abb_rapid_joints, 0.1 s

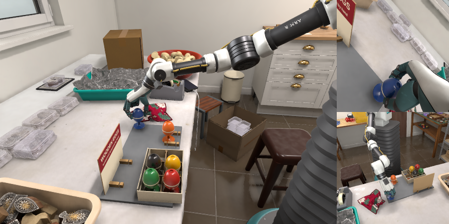R joints 23 48 47 48 -45 -8, 440 -686 80, 0 0 -100, 90 -43 0, 40, tips 15 18 124, 24 74 125, 6 73 125, -10 40 63, -21 39 56. Torso joints 396. Base. Camera 759 5 546, -49 -70 -52, -81 58 -2
MoveAbsJ [23.3,48.2,47.1,48.5,-45.0,-7.6], vmax, fine, tool0;
g_MoveTo 40.3;
Set_thumb [15.2,18.4,124.2];
Set_index [23.7,74.0,125.3];
Set_middle [6.5,73.4,125.3];
Set_ring [-10.0,40.3,62.8];
Set_little [-21.1,39.4,56.5];
Set_torso [396.3];
Set_base [0.0,0.0,0.0];

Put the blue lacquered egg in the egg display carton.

MoveAbsJ [15.8,52.2,60.2,48.0,-48.9,2.9], vmax, fine, tool0;
g_MoveTo 25.3;
Set_thumb [16.1,31.8,122.3];
Set_index [22.7,67.2,124.5];
Set_middle [6.4,65.7,123.5];
Set_ring [-10.0,40.3,60.4];
Set_little [-20.1,40.4,54.5];
Set_base [0.3,0.0,0.0];
